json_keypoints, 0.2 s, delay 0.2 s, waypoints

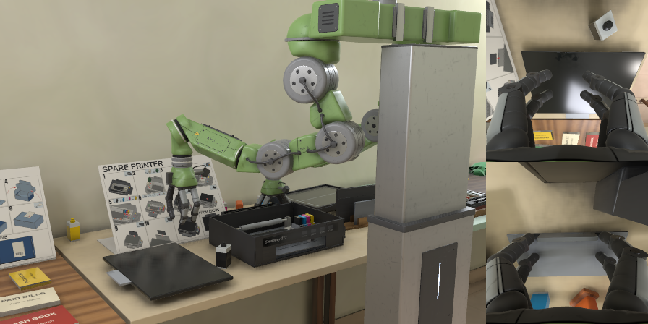R 620 -105 20, 0 0 -100, 0 100 0, 99, tips 19 -58 146, 18 58 146, -18 57 147, -18 -57 146. L 421 383 149, 0 1 -100, -100 2 0, 47, tips 18 31 146, 18 -31 146, -18 -32 146, -18 31 147. Base. Camera -897 1076 567, 81 -56 -17, -57 -82 0
{"right": {"points": [620.0, -105.1, 140.3, 619.5, -164.2, 20.1, 619.8, -44.8, 20.6], "thumb": [18.7, -57.5, 146.4], "index": [18.4, 57.9, 146.5], "middle": [-18.4, 57.1, 146.7], "ring": [-18.4, -57.3, 146.4]}, "left": {"points": [421.4, 382.7, 268.6, 387.7, 384.2, 148.7, 454.3, 382.7, 148.5], "thumb": [18.2, 31.3, 146.3], "index": [18.4, -31.3, 146.3], "middle": [-18.4, -31.6, 146.5], "ring": [-18.4, 31.3, 146.8]}, "base": [0.0, 0.0, 0.000]}

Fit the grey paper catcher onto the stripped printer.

{"right": {"points": [618.7, -104.7, 145.5, 619.5, -164.7, 25.7, 618.5, -45.5, 25.2], "thumb": [18.7, -58.4, 146.4], "index": [18.4, 57.8, 146.5], "middle": [-18.4, 57.5, 146.6], "ring": [-18.4, -57.7, 146.4]}, "left": {"points": [424.3, 376.6, 268.8, 392.1, 378.1, 148.9, 455.8, 376.6, 148.7], "thumb": [18.1, 29.3, 146.3], "index": [18.4, -29.3, 146.3], "middle": [-18.4, -28.6, 146.5], "ring": [-18.4, 28.3, 146.8]}, "base": [-0.1, 0.1, 0.000]}
